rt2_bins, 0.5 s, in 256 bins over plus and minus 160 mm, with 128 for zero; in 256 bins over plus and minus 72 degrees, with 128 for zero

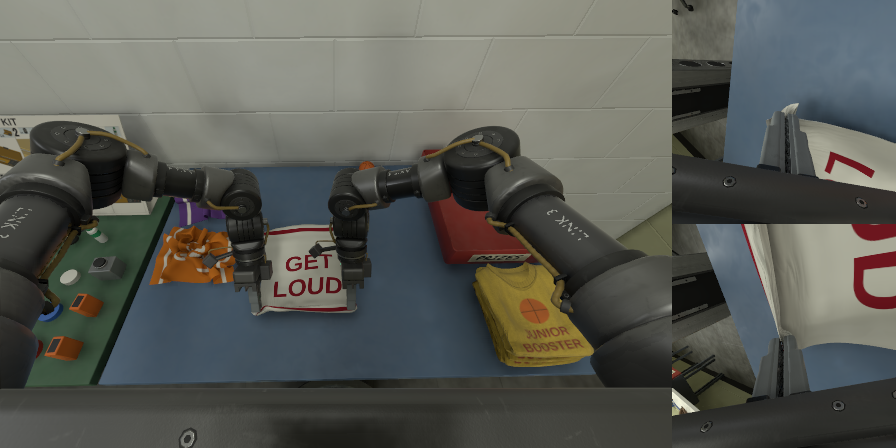R 354 -37 856, -59 -1 -81, 81 2 -59, 3. L 348 191 857, -59 -2 -81, 81 2 -59, 2. Base. Head 0 54. Camera 123 0 1508, 58 0 -81, 0 -100 0

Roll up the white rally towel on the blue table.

0 114 128 117 127 140 128 243 114 128 117 128 140 127 251 128 128 128 128 128
